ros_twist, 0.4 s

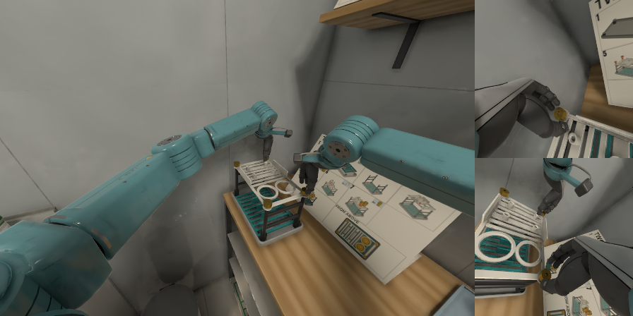R 621 86 200, 0 1 -100, 92 40 0, 34, tips 15 22 124, 24 71 126, 7 72 126. L 747 278 190, 2 1 -100, -95 -32 -2, 36, tips 16 -20 125, 24 -71 126, 6 -71 125. Base. Head 34 29. Camera 186 50 508, 73 48 -49, 55 -83 0

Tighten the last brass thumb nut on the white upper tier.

right_twist: {linear: {x: 0.001, y: -0.001, z: 0.000}, angular: {x: 0.00, y: 0.00, z: 0.25}}
right_gripper: {position: 0.034}
right_thumb: {thumb_x: 0.000, thumb_y: 0.000, thumb_z: 0.000}
right_index: {index_x: 0.000, index_y: 0.000, index_z: 0.000}
right_middle: {middle_x: 0.000, middle_y: 0.000, middle_z: 0.000}
left_twist: {linear: {x: -0.001, y: -0.001, z: -0.001}, angular: {x: 0.00, y: 0.00, z: 0.25}}
left_gripper: {position: 0.034}
left_thumb: {thumb_x: 0.000, thumb_y: 0.000, thumb_z: 0.000}
left_index: {index_x: 0.000, index_y: 0.000, index_z: 0.000}
left_middle: {middle_x: 0.000, middle_y: 0.000, middle_z: 0.000}
cmd_vel: {linear: {x: 0.000, y: 0.000}, angular: {z: 0.000}}
head: {pan: 0.00, tilt: 0.00}
